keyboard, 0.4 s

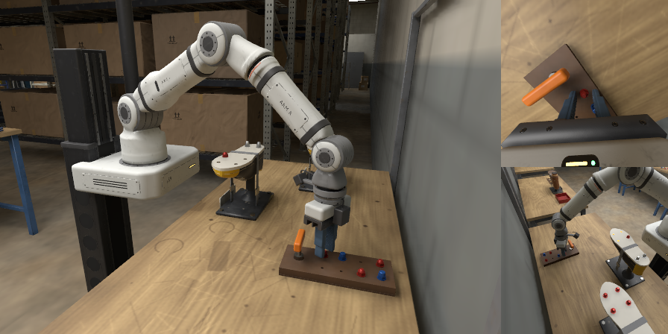R 171 402 657, 0 100 0, 73 0 68, 29. Camera 442, 0 30 95, 100 0 0

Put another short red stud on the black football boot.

> f3
